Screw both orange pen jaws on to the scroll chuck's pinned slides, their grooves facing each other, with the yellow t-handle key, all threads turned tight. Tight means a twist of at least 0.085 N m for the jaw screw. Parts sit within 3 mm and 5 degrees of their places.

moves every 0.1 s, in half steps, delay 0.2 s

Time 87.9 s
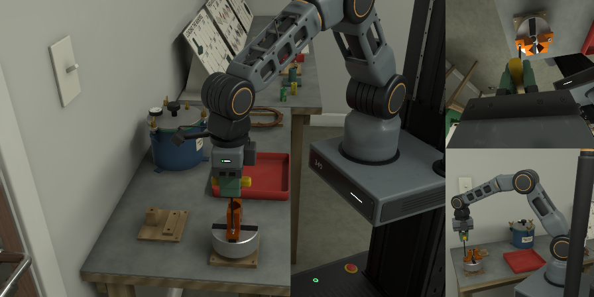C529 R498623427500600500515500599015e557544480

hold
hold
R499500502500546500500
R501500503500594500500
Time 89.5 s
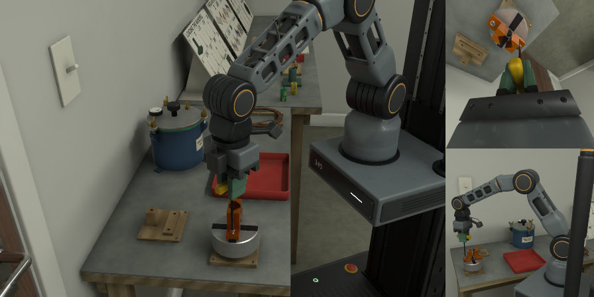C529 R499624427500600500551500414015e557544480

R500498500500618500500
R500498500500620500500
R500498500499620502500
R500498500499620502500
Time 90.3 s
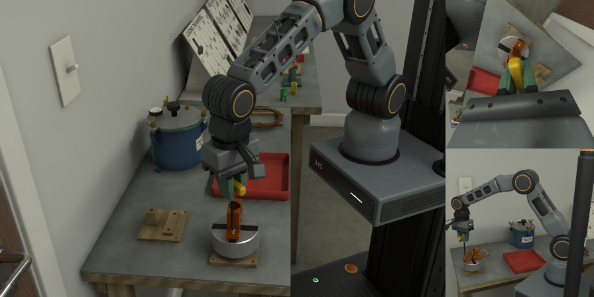C529 R498624427500600500408500461015e557545480

R499498502500618500500
R499498502500610500500
R500492500500566500500
R500486500500510500500
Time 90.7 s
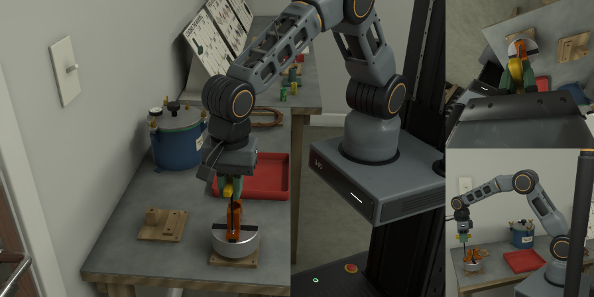C529 R498624427500600500409500543015e557545480

R502488501500448500500
R500496500500404500500
R500500500501384498500
R502500501500380500500
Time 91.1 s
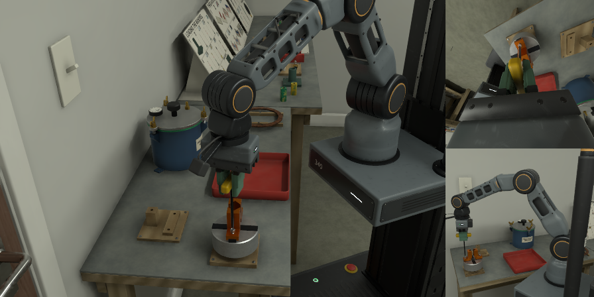C529 R498622427500600500402500518015e557544480

R502500501500378500500
R502500501500378500500
R500500500500378500500
R502500501500378500500
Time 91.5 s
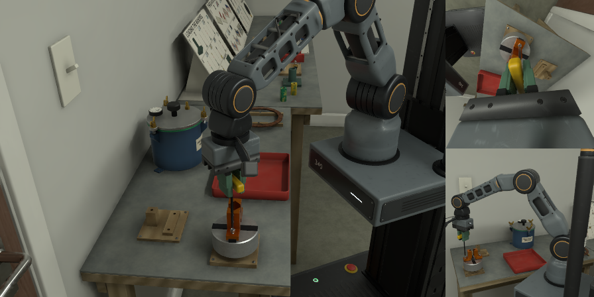C529 R499622427500600500423500436015e557544480

R501498503500376500500
R499500502503376499500
R499500502503378499500
R500500500500378500500
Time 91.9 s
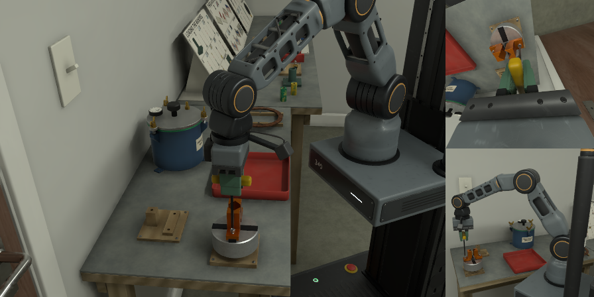C529 R499622427500600500500500400015e557544481

R499498502500376500500
R499500502500376500500
R499500502501378498500
R499500502501378498500
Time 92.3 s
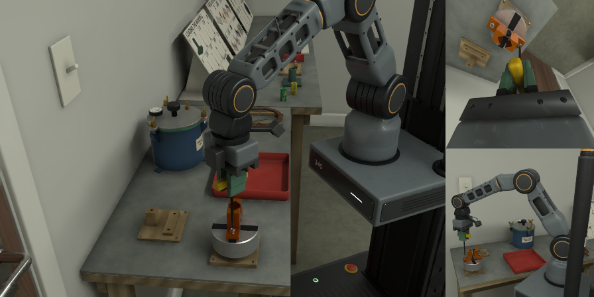C529 R498622427500600500577500437015e557544481

R497500501500376500500
R498500499500376500500
R498500499500378500500
R498498499500378500500
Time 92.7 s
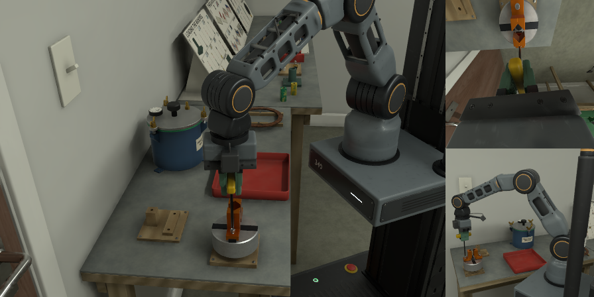C529 R498622427500600500598500519015e557544481

R498500499500378500500
R500500500500378500500
R501500498500376500500
R501502498500384500500
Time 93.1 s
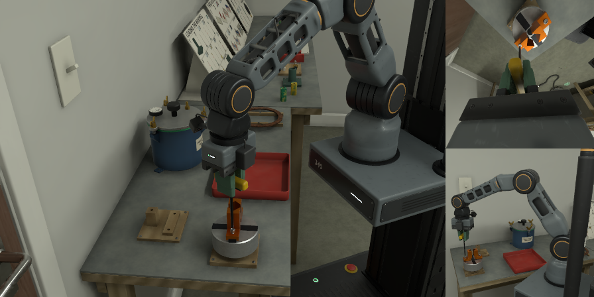C529 R498622427500600500548500588015e557544480

R500504500500428500500
R500508500500472500500
R500508500
R500506500
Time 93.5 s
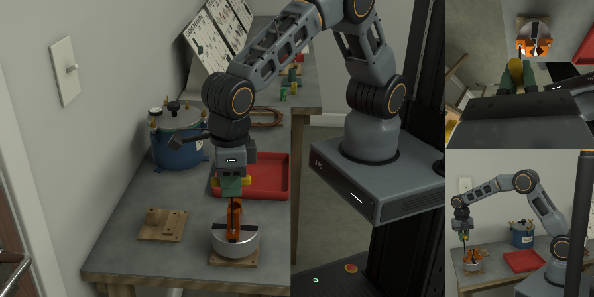C529 R498623427500600500495500600015e557544480

hold
hold
hold
R500500500500548500500
R499500502500598500500
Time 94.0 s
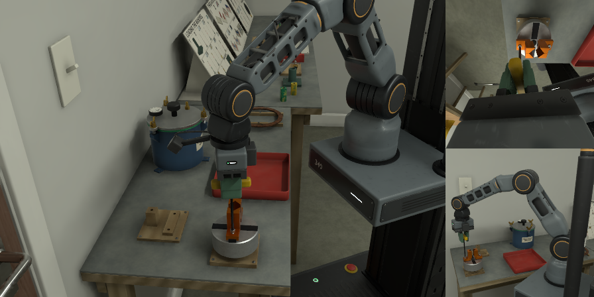C529 R498624427500600500495500600015e556545480

R499500502500622500500
R501500503500624500500
R502500501500624500500
R502500501500624500500
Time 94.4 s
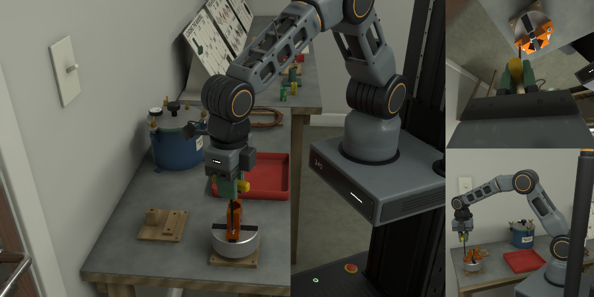C529 R498624427500600500566500575015e556545480

R502500501500622500500
R502500501500622500500
R502500501500624500500
R502500501500624500500
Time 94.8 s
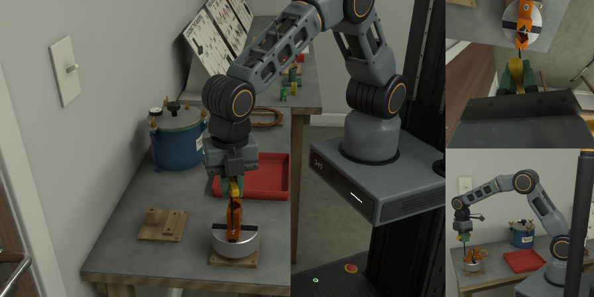C529 R498624427500600500600500497015e557544480

R501500498500624500500
R501500498500624500500
R501500498500624500500
R500500500499624502500
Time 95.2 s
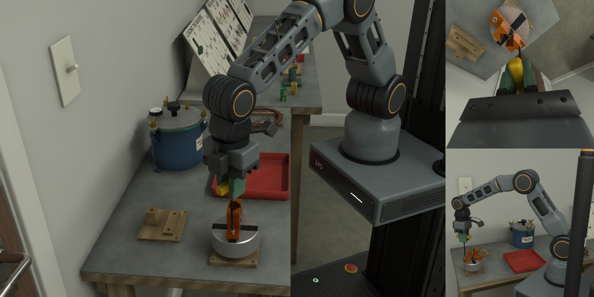C529 R499624427500600501560500420015e557544480

R500500500497624501500
R500500500500624500500
R499500497500624500500
R499500497500624500500
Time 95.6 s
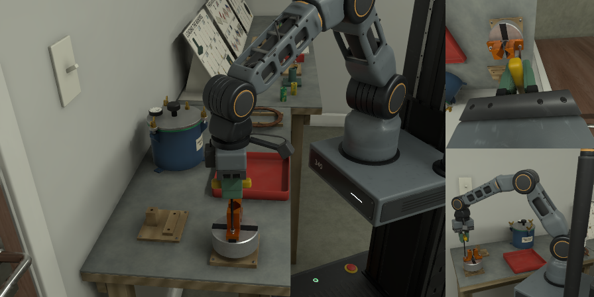C529 R499624427500600500475500403015e557544480

R500500500499624502500
R500500500499624502500
R498500499499624502500
R498500499500624500500
